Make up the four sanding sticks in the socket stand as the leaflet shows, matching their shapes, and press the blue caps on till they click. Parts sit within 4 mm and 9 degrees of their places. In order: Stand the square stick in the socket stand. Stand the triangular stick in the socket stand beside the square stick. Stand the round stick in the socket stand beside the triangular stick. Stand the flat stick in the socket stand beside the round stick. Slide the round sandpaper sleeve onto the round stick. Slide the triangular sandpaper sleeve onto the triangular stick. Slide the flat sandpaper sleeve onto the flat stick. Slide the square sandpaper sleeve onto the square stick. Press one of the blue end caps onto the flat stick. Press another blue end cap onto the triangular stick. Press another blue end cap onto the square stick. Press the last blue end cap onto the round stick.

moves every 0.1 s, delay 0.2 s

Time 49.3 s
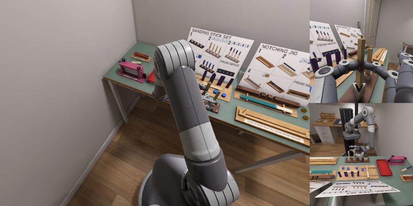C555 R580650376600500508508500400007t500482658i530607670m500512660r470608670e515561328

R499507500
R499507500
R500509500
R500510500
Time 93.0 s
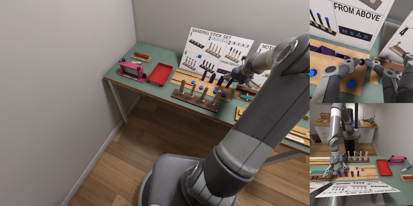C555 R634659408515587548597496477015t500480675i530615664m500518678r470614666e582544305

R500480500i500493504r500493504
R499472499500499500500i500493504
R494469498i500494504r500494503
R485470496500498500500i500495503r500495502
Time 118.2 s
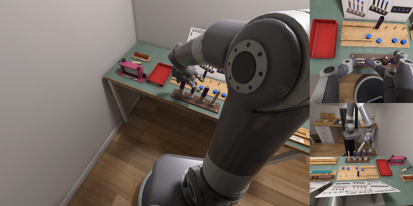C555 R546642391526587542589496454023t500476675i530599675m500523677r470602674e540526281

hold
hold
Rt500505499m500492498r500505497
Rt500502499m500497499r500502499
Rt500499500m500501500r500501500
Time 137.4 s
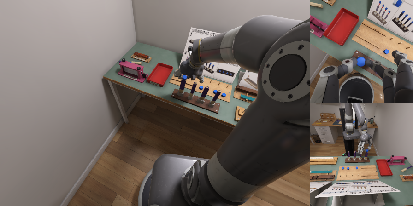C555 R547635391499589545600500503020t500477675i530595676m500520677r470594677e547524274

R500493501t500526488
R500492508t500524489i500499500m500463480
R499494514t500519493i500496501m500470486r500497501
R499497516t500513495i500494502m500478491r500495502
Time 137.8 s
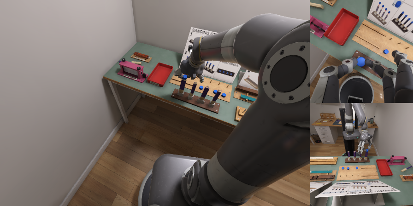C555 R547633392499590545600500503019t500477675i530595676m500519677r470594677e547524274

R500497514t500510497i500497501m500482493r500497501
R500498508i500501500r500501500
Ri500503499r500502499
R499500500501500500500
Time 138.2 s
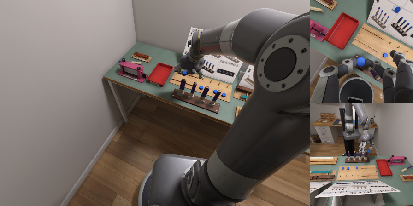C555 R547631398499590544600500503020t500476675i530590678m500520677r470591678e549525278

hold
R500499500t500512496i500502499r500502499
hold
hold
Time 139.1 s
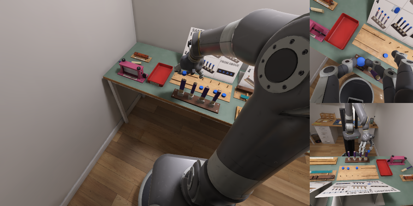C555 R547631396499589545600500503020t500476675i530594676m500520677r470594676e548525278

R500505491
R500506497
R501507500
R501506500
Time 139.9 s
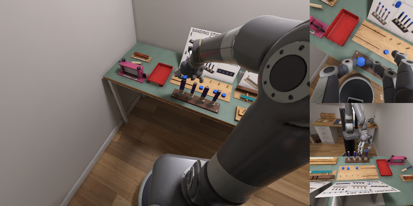C555 R547634391499589546600500503020t500476675i530594676m500520677r470594676e547524274

Rt500523490m500466482
R500504500t500526489m500462480
R500506500t500527488m500460478
R500508499
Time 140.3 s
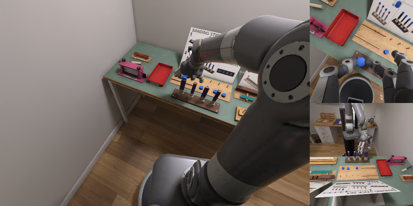C555 R547634391499589546600500503019t500477675i530594676m500519676r470594676e547524274

R500509499
R500511499
R501512499
R501513499
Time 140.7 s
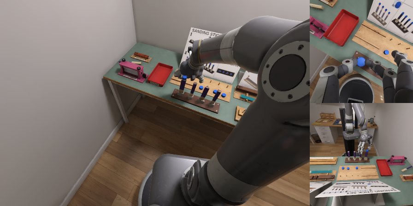C555 R547635392499588547600500503019t500477674i530594676m500519676r470594676e547524274

R500514499
R500515499
hold
hold
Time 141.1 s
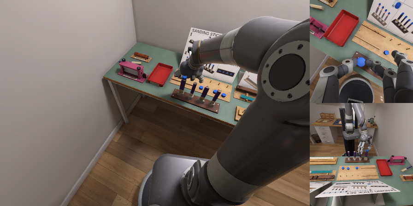C555 R547635392499588547600500503019t500477674i530594676m500519676r470594676e547524275

hold
R501516499
R501517499
hold
R500518498
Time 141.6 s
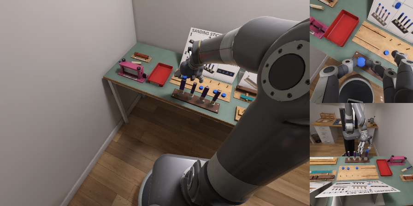C555 R547635392499588547600500503019t500477674i530594676m500519676r470594676e548524275

R500519498
hold
hold
hold
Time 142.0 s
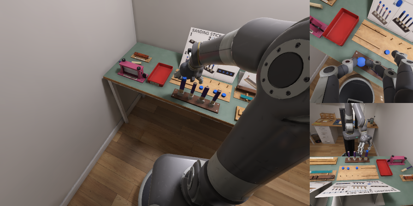C555 R547637392499588547600500503019t500477674i530594676m500520676r470594676e548524276

hold
hold
R500501501500500500500
hold
hold
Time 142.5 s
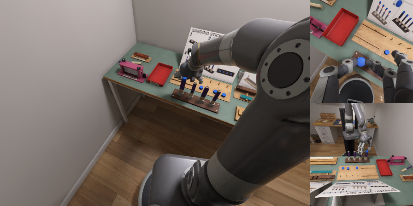C555 R547637392499588547600500503019t500477674i530594676m500520676r470594676e548524276

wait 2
R500500500
hold
R500500500500500500500
hold
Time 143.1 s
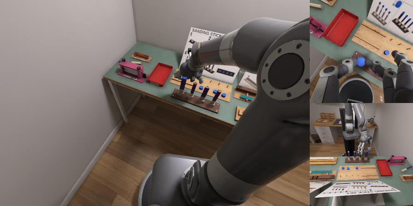C555 R547637392499588547600499503019t500477675i530594676m500519676r470594676e548524275

Rt500521492m500469486
Rt500507498m500489497
Rt500499500m500501500
Rt500498500m500502500
R500501501t500497499m500502499
Rt500497500m500502500
Rm500502500
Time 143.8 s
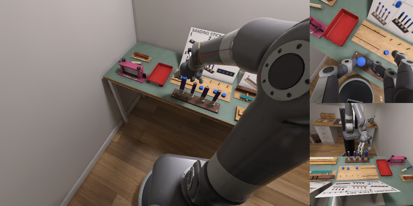C555 R547637392499588547600499503025t500474675i530594676m500522677r470594676e548524275

Rt500499500
R500500499i500513494m500502500r500513494
R500499497499500500500t500499501i500520489m500503501r500520489
R500496496498501501500t500498501i500520488m500503501r500522486
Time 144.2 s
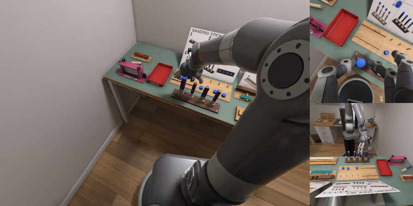C555 R547637392499588547600499503028t500472675i530597675m500524677r470597675e548524275

R504488496499503501500i500516489r500516489
R510481497500505500500i500512491m500502501r500512491
R521483497500508500500t500499500i500508494
R532490498499511500500i500504496r500503497
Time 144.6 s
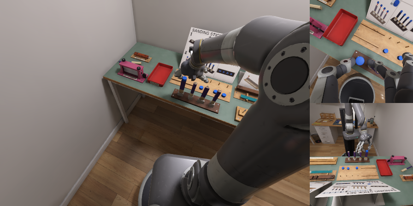C555 R548633390500589546600500500032t500471676i530618662m500527678r470619662e547524273

R542499500499514500500i500502498r500502498
R547505500500516500500i500502498
R548510500500518500500i500505496
R548513500500519500500
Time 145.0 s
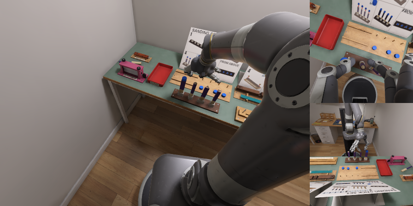C555 R564630390508589544598500481034t500470676i530621660m500528678r470624658e547523271

R547517500500520500500i500502498
R545518501500520500500
R544520501499520499500
R544523500499520499500
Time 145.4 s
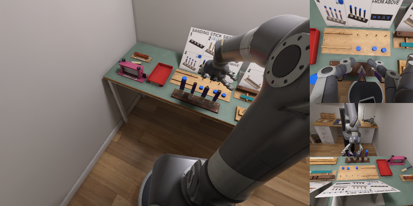C555 R588637389521590539587502450034t500470676i530625657m500528678r470624657e552525280

R543525501500520500500
R541527501500519500500
R539530501500518499500
R535532501500516499500
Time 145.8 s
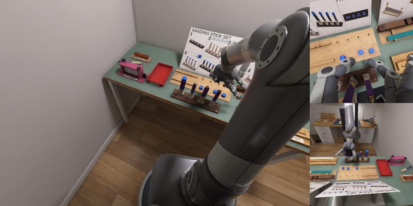C555 R605647389530590531570501429034t500470676i530625657m500528678r470624657e555529289

R526532501500512499500
R517529501500509499500e506515524
R508522500500506499500
R503515500500504500500
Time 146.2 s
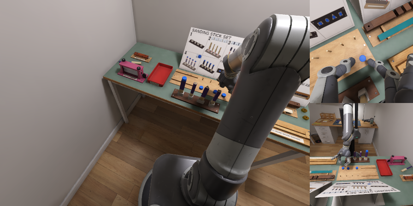C555 R619661389537590523553500415034t500470676i530625657m500528678r470624657e559536303

R500508500
hold
hold
hold
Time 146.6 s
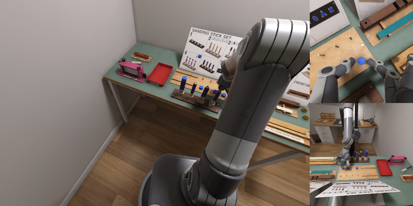C555 R620666389538590521548500412034t500470676i530625657m500528678r470624657e560539308

hold
R500505500
R500511500
R500514500
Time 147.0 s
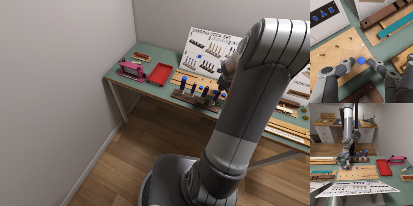C555 R620666390538590521549500413034t500470676i530625657m500528678r470624657e560539308

R500513500
R500512500
R499510500t500504500m500495500
R499506500t500511500m500489500
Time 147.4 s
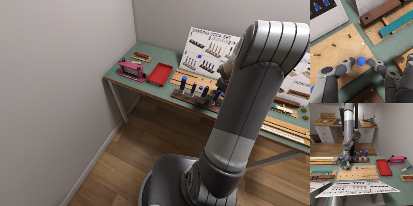C555 R620672389538590521548500413034t500470676i530625657m500528678r470624657e560541312

Rt500508498i500498502m500487496r500498502
Rt500520493i500494505m500471487r500493506
Rt500529487i500493506m500459477
Rt500529486i500492506r500492506
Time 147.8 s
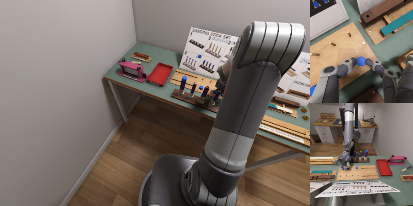C555 R620674390538590522549501413022t500475676i530624658m500520677r470624658e560542313

R501501499t500529487i500492506r500492506
R501495499i500492506r500492506
R501487499i500492505m500460479r500492505
R498477499t500523491i500492505m500466484r500492505
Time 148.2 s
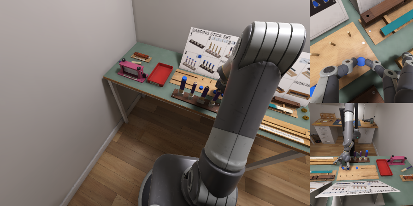C555 R620673389538590522549501413019t500477675i530613666m500519676r470613667e560542312

R494470499t500517494i500492505m500474489r500492505
R485465498500496500500t500512496i500492505m500481493r500492505
R476463496500491500500t500512496i500492505m500482493r500492505
R471463494500486500500t500514495i500495503m500479492r500495502
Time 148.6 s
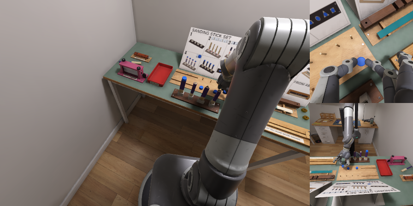C555 R618663389538590522549501413020t500477675i530604672m500520677r470604672e559538307

R468464494500481500500t500517494i500498501m500475489r500498500
R467466493500478500500t500520492i500500499m500471486
R466466492499477500500t500523491m500467484r500497501
R465467493499476501500t500525489i500499500m500463481
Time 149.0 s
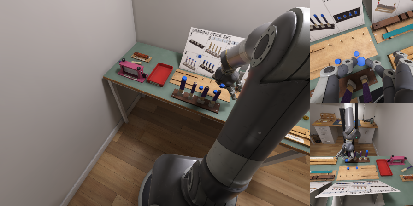C555 R605646387532590531569501427020t500477675i530598675m500520677r470598675e555530291

R465469494500476501500t500527487i500496501m500459477
R468475494500480501500
R472480496500485501500
R479490497499489501500
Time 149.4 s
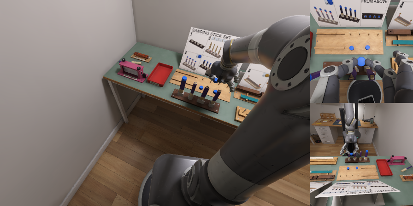C555 R589632384519590540590500456019t500478675i530596676m500520677r470595676e551524275

R485498498499492501500
R491506499500495501500
R496510499500497500500t500522491i500499501m500465483r500498501
R499507500500498500500t500517494i500495502m500473488r500494502
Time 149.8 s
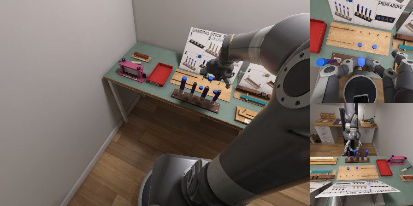C555 R581629383513590542595501470019t500478675i530594676m500520677r470595676e548523268

Rt500511496m500481493
Ri500499501r500499501
Ri500502500r500502499
hold
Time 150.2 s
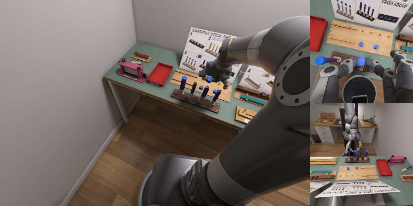C555 R580631383512590542596501473020t500477675i530592678m500520677r470591678e549523269

Ri500502499r500502499
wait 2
R499501494
R498502487
R497502484500500499500
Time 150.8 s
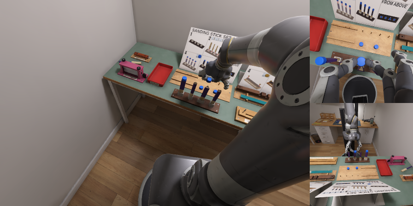C555 R580631383512590542596501472020t500477675i530594677m500520677r470593677e549523269

R496504484
R497506490
R499507496500501500500
R500507499
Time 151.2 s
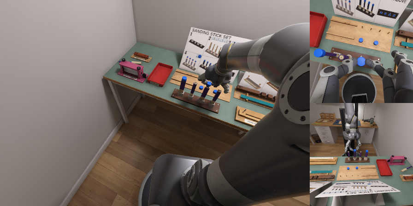C555 R578633376512590542596500473020t500477675i530594677m500520677r470593677e547522264

R500506500
R500503500
R500501500
hold
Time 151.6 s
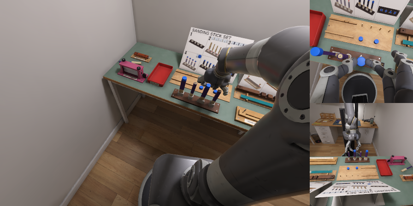C555 R578636375513590542596500472020t500477675i530594677m500520677r470593677e547523265

hold
R500503500
R500505500
R500506500t500514495i500501500m500479492r500501500
R500508500t500517494m500474489
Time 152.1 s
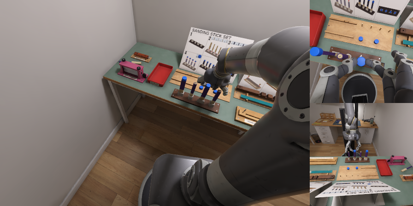C555 R578636376513590542596500472020t500477675i530594677m500520677r470593677e547523265

R500509500t500519492m500470486
R500510499t500522491m500466484
R500512499t500525489m500463481
R500513499t500527488m500459478
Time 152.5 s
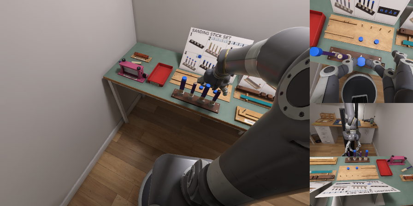C555 R578637376513589543596500472019t500477675i530595676m500520677r470595677e547523266

R500515499
R500516499
hold
hold
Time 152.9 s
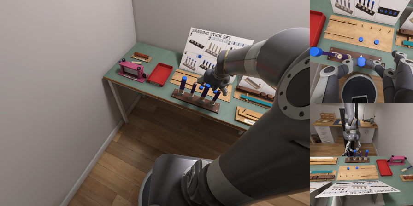C555 R578637376513589544596500472019t500478674i530595677m500520676r470595677e547523266

R501501502500500500500
hold
hold
hold
hold
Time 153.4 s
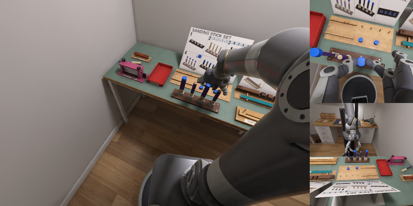C555 R579636376513589544596499472019t500478675i530595677m500520677r470595677e547523265

hold
R500500500
hold
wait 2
Rt500524489m500462480
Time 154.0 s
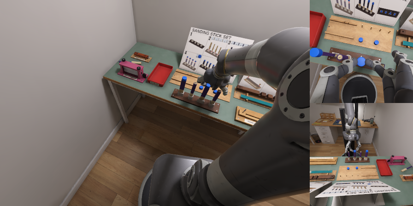C555 R578636376513589544596499472020t500477675i530595677m500520677r470595677e547523265

Rt500511496m500482493
Rt500499500m500500501
Rt500498500m500501500
Rt500498500m500502500
Rt500497500m500503500
Rt500497500m500503500
hold
Rt500498500i500512493m500503500r500512493
Rt500498500i500517491m500503500r500519490
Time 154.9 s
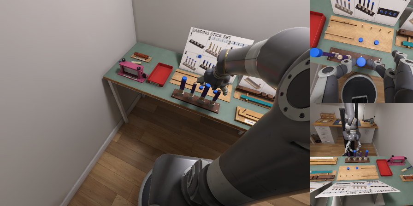C555 R578636376513589544596500472028t500473675i530595677m500524678r470595677e547523265

Ri500520488r500520488
R500501498499500500500t500499501i500516489r500516489
R499503496498500501500i500512491r500510491
R500495497i500509493r500511491
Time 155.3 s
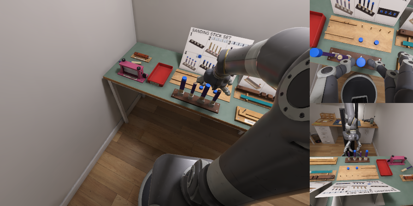C555 R578636376513589544596500472033t500471675i530611668m500527678r470613667e547523265

R503482499500501500500
R508480503500502500500i500502498r500508493
R514488509r500504497
R522500516499502500500i500502498
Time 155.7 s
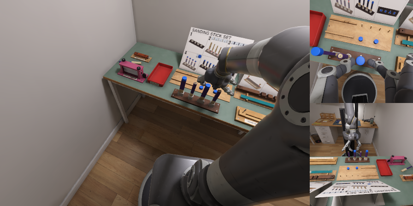C555 R579633375513590543596500471034t500470676i530623658m500528678r470621660e546522263

R527510521500503500500i500503497
R530519523500504500500
R531525523500504500500
R530531522501504500500i500504496
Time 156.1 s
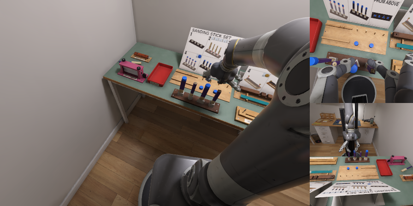C555 R588632381514590541595500468034t500470676i530622659m500528678r470625657e550523270

R527534521501504500500
R524537518501504500500
R521539516501504500500
R515537511501503500500
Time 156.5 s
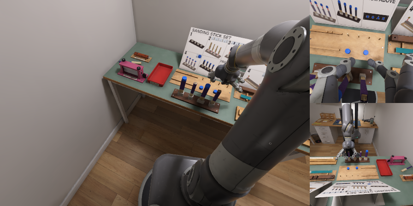C555 R601645391516590540593500462034t500470676i530622659m500528678r470625657e559528287

R509533507501502499500
R504525503
R501517501
R500509500500501500500
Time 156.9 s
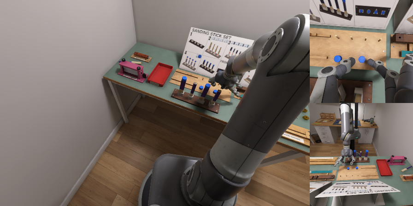C555 R608663397518590540591501458034t500470676i530622659m500528678r470625657e566536301

R500504500
hold
hold
hold
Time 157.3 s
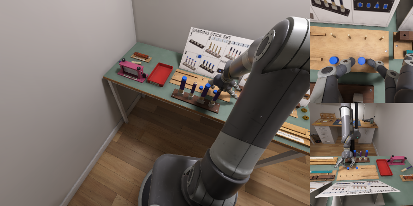C555 R608666397518590539590500457034t500470676i530622659m500528678r470625657e566537303

R500505500
R500511500
R500514500
R500514501
